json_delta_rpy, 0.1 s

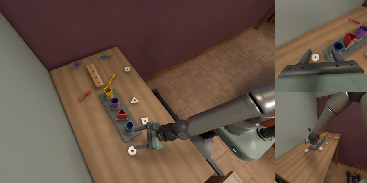R 631 -215 131, 69 -39 -61, -49 -87 0, 68. Base. Camera 731 -121 788, -32 -40 -86, -84 53 6

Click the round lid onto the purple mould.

{"arm": {"position": {"x": 0.8, "y": 10.4, "z": -18.0}, "rotation": {"roll": -0.4, "pitch": -0.1, "yaw": 0.0}}}
